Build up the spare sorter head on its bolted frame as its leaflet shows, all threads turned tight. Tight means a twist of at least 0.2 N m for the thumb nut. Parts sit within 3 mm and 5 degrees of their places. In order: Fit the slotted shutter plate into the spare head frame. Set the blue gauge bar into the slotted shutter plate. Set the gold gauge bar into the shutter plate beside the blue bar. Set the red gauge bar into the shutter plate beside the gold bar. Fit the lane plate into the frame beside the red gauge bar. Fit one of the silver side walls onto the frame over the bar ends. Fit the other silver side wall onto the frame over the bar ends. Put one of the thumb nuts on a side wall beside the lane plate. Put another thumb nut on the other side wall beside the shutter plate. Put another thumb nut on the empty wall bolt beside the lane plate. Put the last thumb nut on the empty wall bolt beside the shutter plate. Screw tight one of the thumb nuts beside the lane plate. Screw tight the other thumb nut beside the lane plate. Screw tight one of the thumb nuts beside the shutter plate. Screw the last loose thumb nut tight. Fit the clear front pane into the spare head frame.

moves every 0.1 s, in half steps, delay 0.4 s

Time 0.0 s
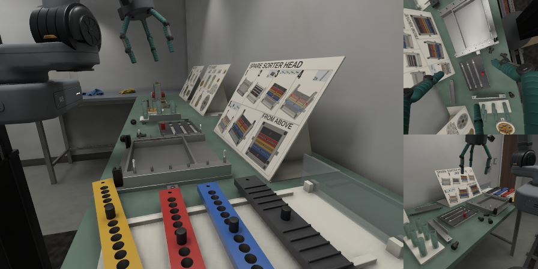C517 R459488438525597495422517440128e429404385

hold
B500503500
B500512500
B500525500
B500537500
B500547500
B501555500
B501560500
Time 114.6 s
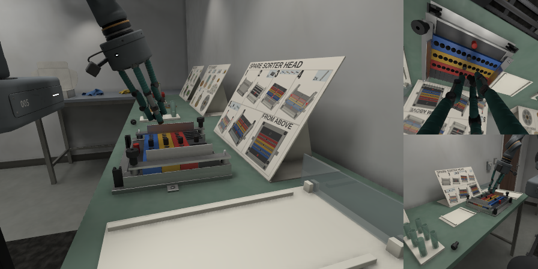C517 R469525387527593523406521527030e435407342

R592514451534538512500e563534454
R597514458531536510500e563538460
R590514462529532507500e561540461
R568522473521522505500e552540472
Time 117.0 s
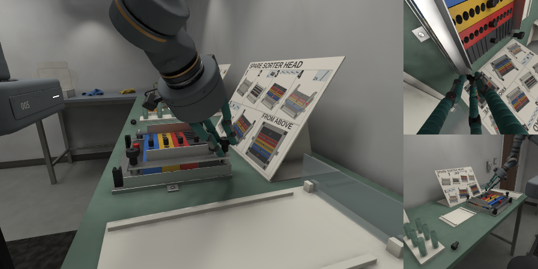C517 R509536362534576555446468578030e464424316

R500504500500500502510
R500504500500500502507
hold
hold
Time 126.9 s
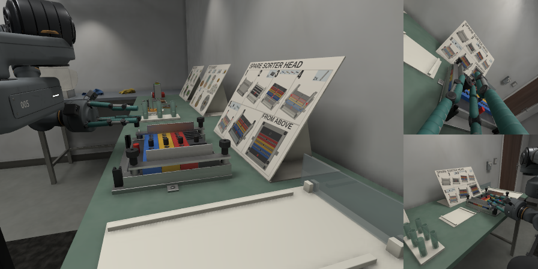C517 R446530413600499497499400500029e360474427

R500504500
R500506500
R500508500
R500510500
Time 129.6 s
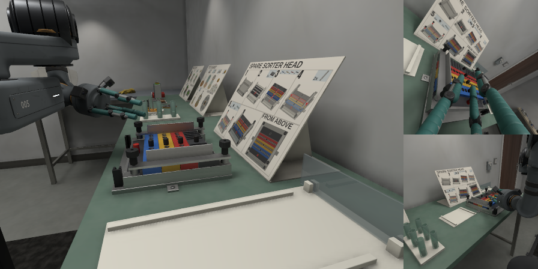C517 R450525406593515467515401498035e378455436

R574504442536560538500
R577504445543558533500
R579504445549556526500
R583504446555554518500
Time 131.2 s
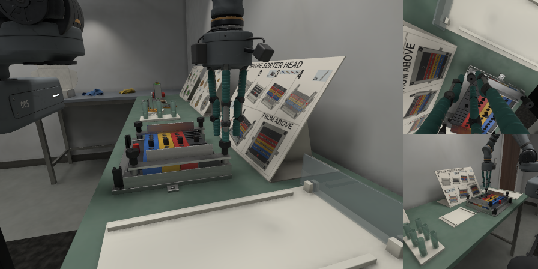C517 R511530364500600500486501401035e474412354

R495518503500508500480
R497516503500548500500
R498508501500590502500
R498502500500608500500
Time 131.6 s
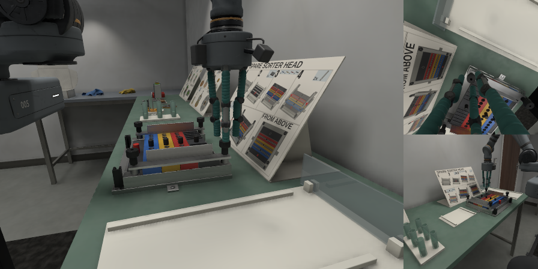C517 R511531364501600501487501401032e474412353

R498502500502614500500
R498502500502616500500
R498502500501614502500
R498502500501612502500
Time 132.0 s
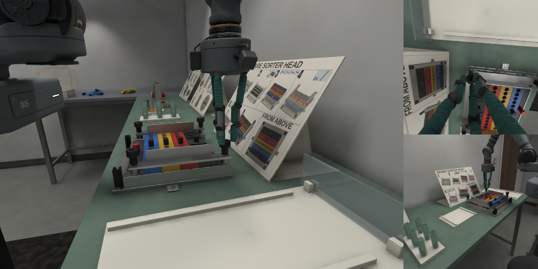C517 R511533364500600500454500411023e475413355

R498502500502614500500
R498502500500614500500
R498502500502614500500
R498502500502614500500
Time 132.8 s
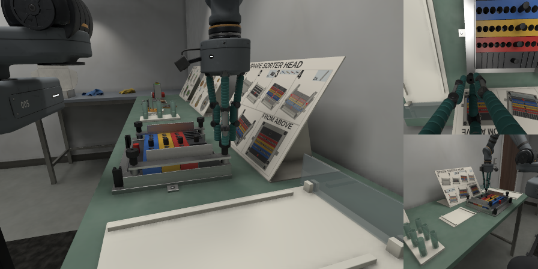C517 R511533364501600500418501558023e474413359

R498502500502614500500
R498502500502614500500
R498500500502614500500
R498500500500612500500
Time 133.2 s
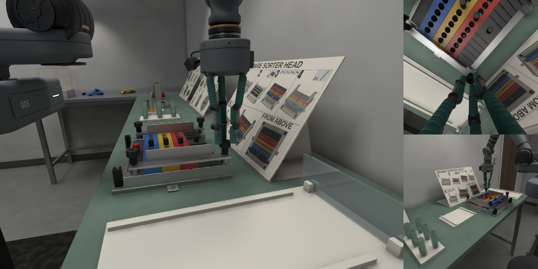C517 R511533364501600500501500600023e473413361

R498500500500612500500
R499500498502614500500
R497500497502614500500
R497500497500612500500
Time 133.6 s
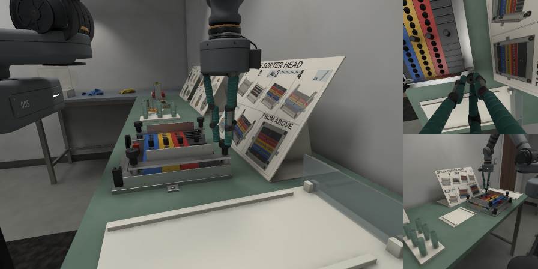C517 R511533365500600501576499565023e472414363

R497500497500612502500
R497500497500614502500
R497500497500614500500
R495500497502614500500
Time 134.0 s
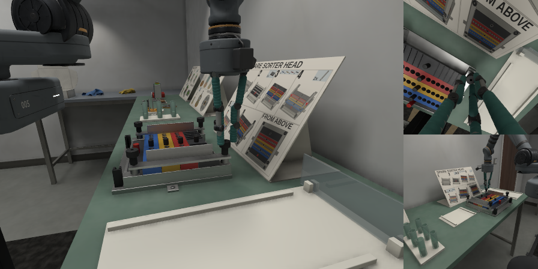C517 R511533365501600501599499485023e471415365

R495500495502596500510
R495496497500516502509
R497492497498430501500
R500494500498390500500
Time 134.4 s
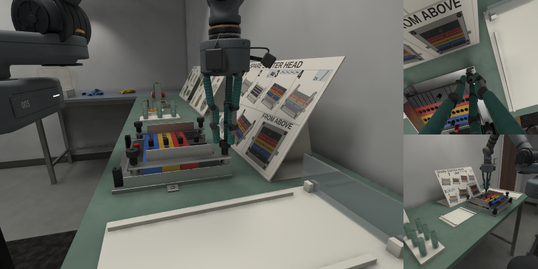C517 R511533365501600500554500416023e470416367

R502498500498382500500
R500500500500382502500
R500500500500382502500
R500500500500382500500
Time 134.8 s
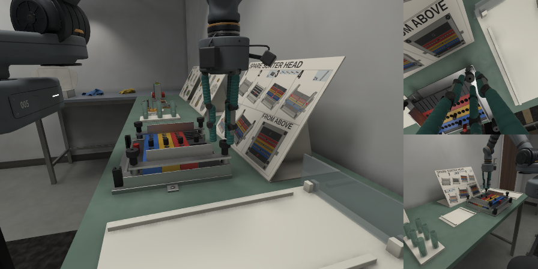C517 R510532364500600500550500414032e469416367

R502500500500382500500
R502500500500382500500
R500500500500382500500
R500500500500382500500
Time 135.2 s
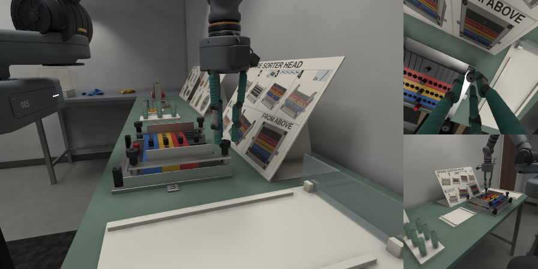C517 R510532364500600500600500496032e470415365

R500500500500382500500
R502500500500382500500
R500500500500384500500
R500500500500382500500
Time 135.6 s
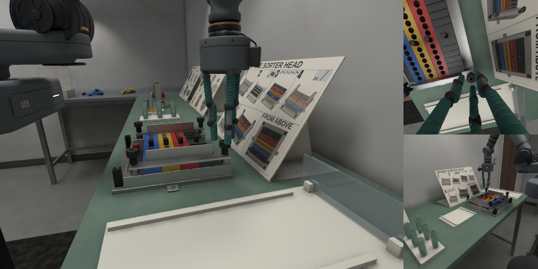C517 R511532364500600500566500575032e471414363

R500500500500382500500
R500500502498382500500
R500500502498382500500
R502500500500382500500
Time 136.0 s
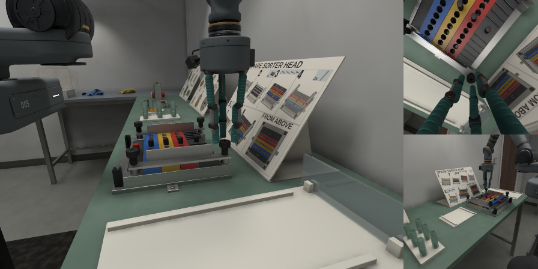C517 R511532364500600500484500599032e473413361

R502500499500384502500
R500500500500384502500
R500500502500382500500
R500500500500382500500
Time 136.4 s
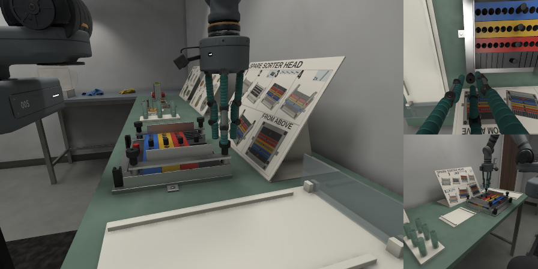C517 R510532365501600500413501549032e473412359

R500500500500384500500
R500504500500384500500
R500506500498390500500
R500504500500430500500
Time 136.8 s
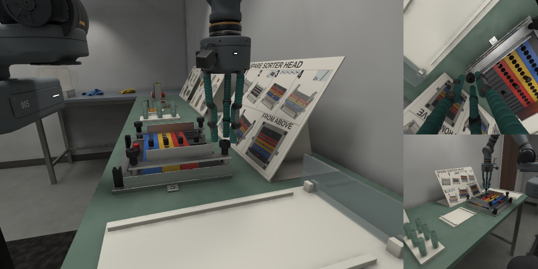C517 R510532364500600500407500463032e474412356

hold
R500500500500498500500
hold
hold
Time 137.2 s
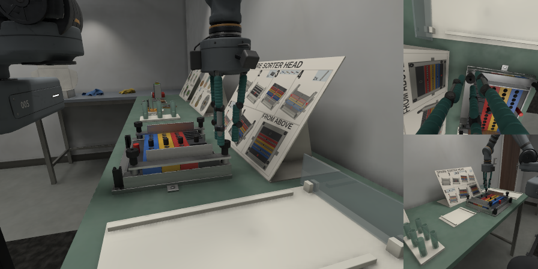C517 R510533364500600500463500407032e475413354

R500502498500548498482
R500504498500596498500
R500502500502612500500
R500500502502612500500
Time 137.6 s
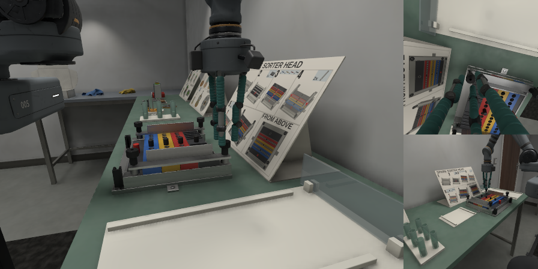C517 R510533364500600500467500406032e475413354

R500500502502612500500
R500500500502612500500
R500500500502614500500
R500500500502614500500
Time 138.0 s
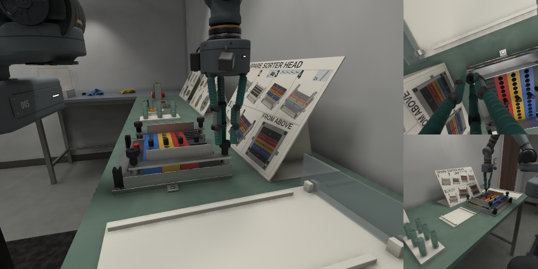C517 R511533364500600500422500438024e475413355

R500500500502612500500
R498500500502614500500
R498500500502614500500e496502517
R498500500502612500500
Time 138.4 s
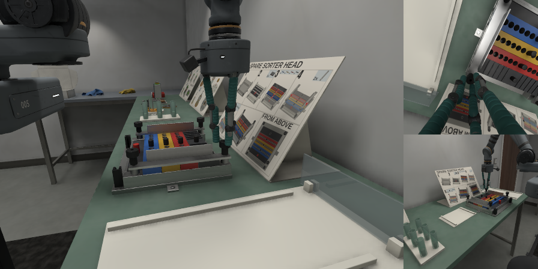C517 R511533364500600500402500518023e475413357

R499500498500612500500
R499500498500614500500
R497500497502612500500
R497500497502612500500
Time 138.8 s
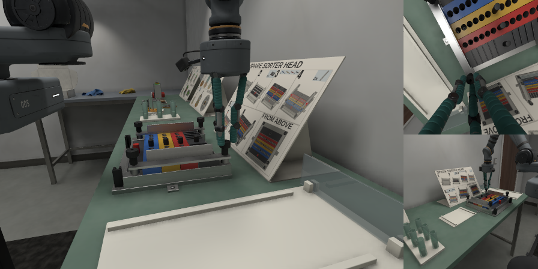C517 R511533365500600501449500586023e474413360

R497500497502614500500
R497498497500612502500
R497498497500612502500
R495498497500614500500
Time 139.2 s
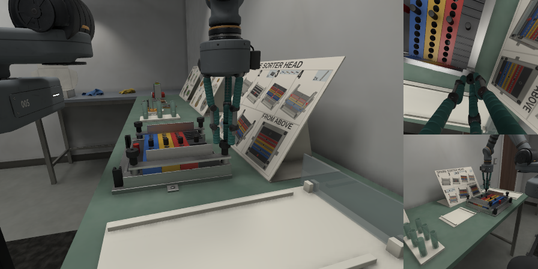C517 R511534365501600501541499591023e473414362

R495498497500612500500
R495498497502612500500
R495498497501614502500
R495498497501614502500
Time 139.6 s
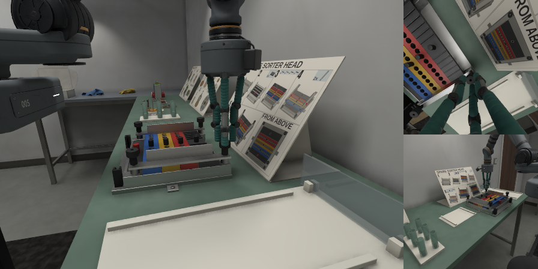C517 R511534365501600500596499529023e472415364

R495498497500612502500
R494498499500612502500
R494498499500614502500
R494498499502598500510
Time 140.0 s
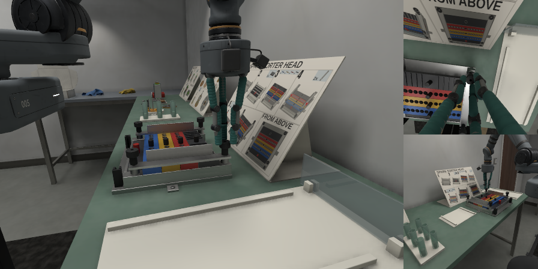C517 R511534365501600501590500456023e471416366

R494494499500518500509
R499490498500432502500
R502494500498392501500
R502500500500386502500
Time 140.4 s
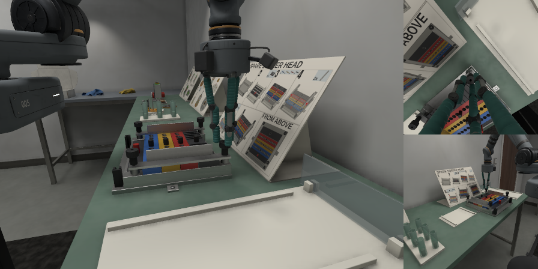C517 R511534365501600500517500401023e469417367

R500500502500384500500
R500500500500384500500
R502500500500386500500
R500500500500386500500
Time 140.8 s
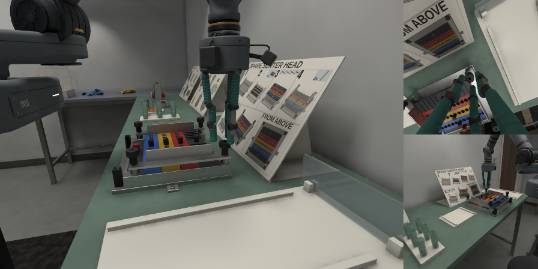C517 R511532364500600500550500414032e469416367

R500500500500386500500
R500500500500386500500
R500500500500386500500
R502500500500386500500
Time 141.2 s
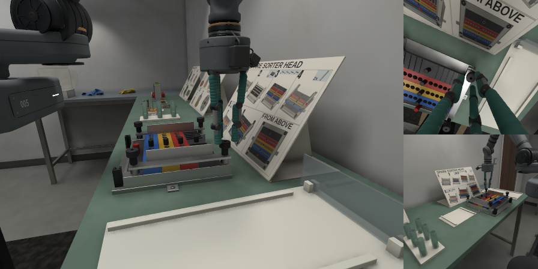C517 R511532364500600500600500493032e471415365

R502500500500386500500
R500500500500384500500
R500500500498386500500
R500500500498386500500
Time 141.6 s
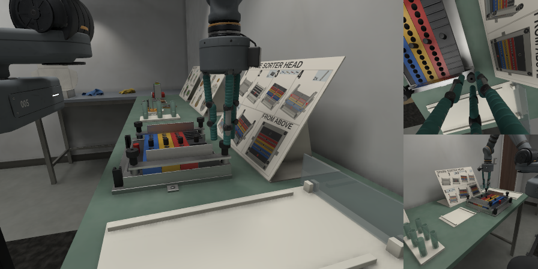C517 R510532364500600500570500571032e472413363

R500500500500386500500
R500500500500386500500
R500500500500386502500
R500500502500386502500
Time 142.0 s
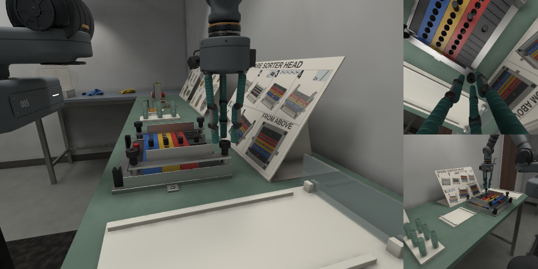C517 R511532364500600500490500600032e473413361

R502500500500386500500
R502500500500388500500
R500500500500386500500
R500500500500386500500
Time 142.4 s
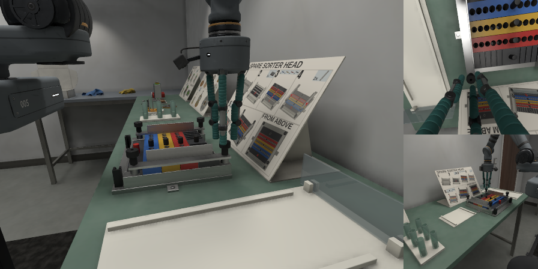C517 R510532364500600500425500566032e474412359

R500500500500386500500
R502500500498386500500
R500502500498386500500
R500506500500394500500
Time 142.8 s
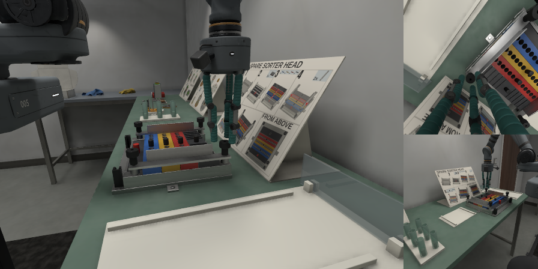C517 R510532364500600500403500475032e475412357

R500504500500434500500
R500502500500476500500
hold
hold
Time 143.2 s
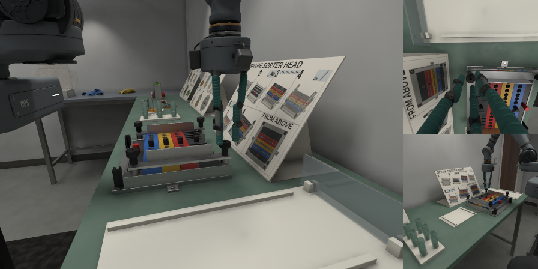C517 R510532364500600500446500416032e475412354

R500502500502550500482
R500504500502596500500
R500502500500612500500
R500500500500614500500
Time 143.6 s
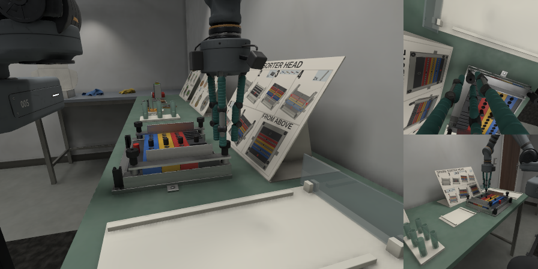C517 R510533364500600500474500403032e475413354

R500500500500614500500
R500500500502612500500
R500500500502612500500
R500500500502614500500e496500517
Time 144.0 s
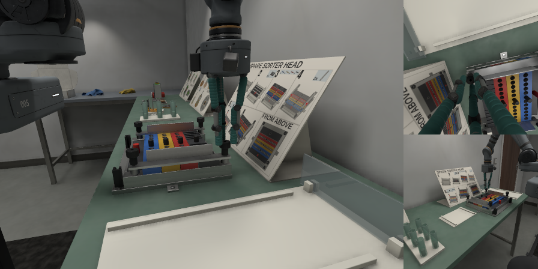C517 R511534364500600500427500432024e476413355

R500500500500614500500
R498500500500614500500
R498500500502612500500
R499500498502612500500
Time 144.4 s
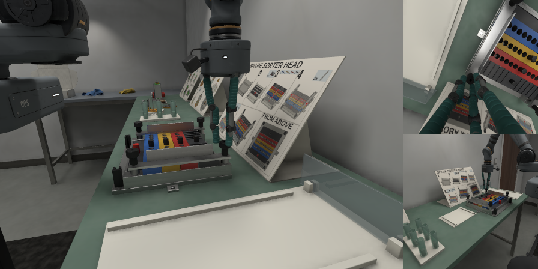C517 R511534364500600500401500511023e475413357

R499500498500614500500
R499500498500614500500
R497498497500612500500
R497498497502612500500
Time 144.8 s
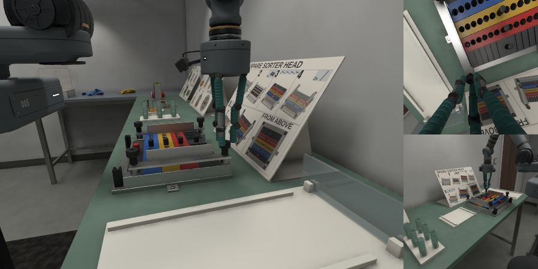C517 R511534365500600501452500588023e474413360

R497498497502612500500
R497498497500614500500
R497498497500614500500
R495498497500614500500
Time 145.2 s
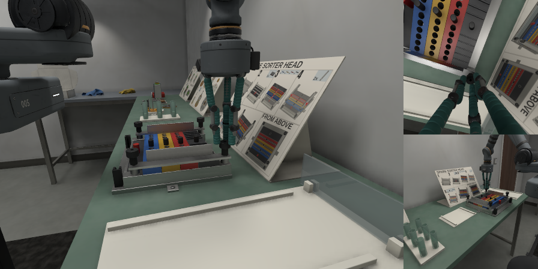C517 R511534365500600500535500594023e473414362

R495498497502612500500
R495498497501612502500
R494498499501612502500
R494498499500614502500
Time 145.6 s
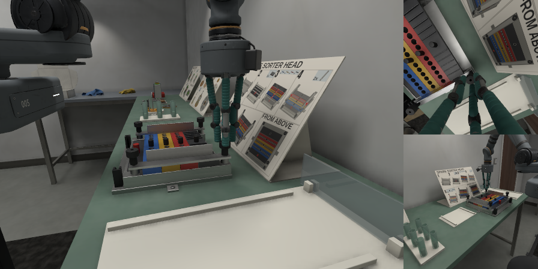C517 R511534365501600500594499535023e472414364

R494498499500614502500
R494498499500614502500
R495498497502612500500
R495498497502596500510
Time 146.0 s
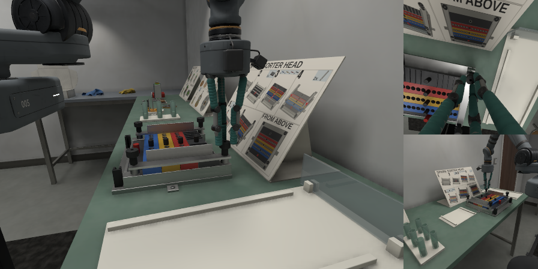C517 R511534365501600501588500453023e471415365

R496494499500518502509
R499490498498430501500
R502494500498390500500
R502498500500382500500
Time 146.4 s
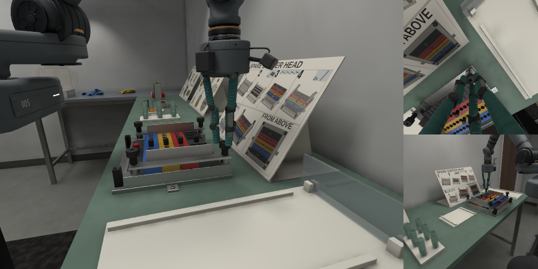C517 R511534365501600501524500403023e469417367

R500500502500382502500
R500500500500384500500
R500500500500384500500
R500500500500384500500
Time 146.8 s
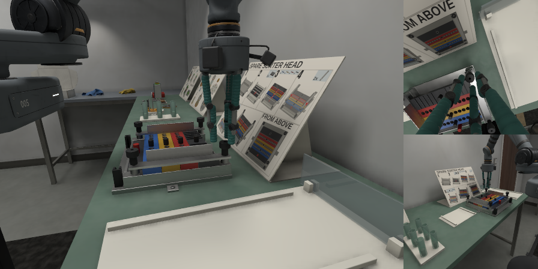C517 R511532364501600500566499425032e469416367

R502500500500382500500
R500500500500382500500
R500500500498384500500
R500500500498384500500
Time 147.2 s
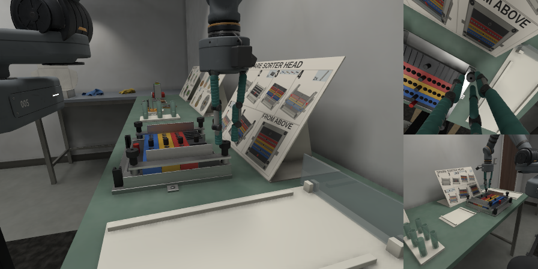C517 R510532364500600500600500503032e471414365

R502500500500384500500
R500500500500384502500
R500500500500384502500
R500500500500384500500
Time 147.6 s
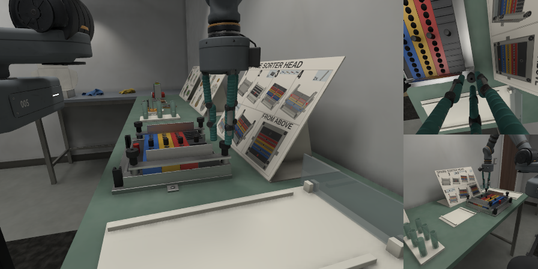C517 R510532364501600500561500580032e472413363

R500500500500384500500
R500500500500384500500
R502500500500382500500
R502500500500382500500
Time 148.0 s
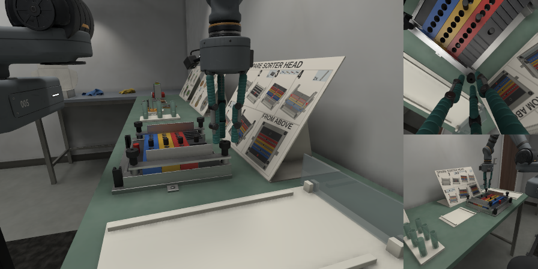C517 R511532364500600500488500599032e473413361

R500500500500384500500
R500500500498384500500
R500500500498384500500
R500500502500382500500
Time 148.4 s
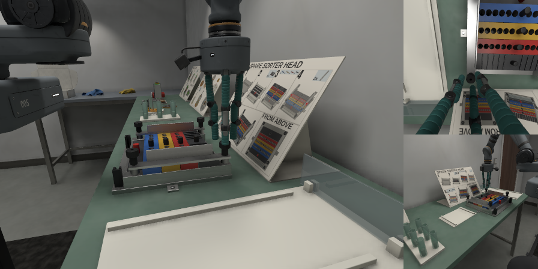C517 R511532364500600500416500554032e474412358

R500500500500382500500
R502500500500384500500
R502504500498384500500
R500508500498392500500
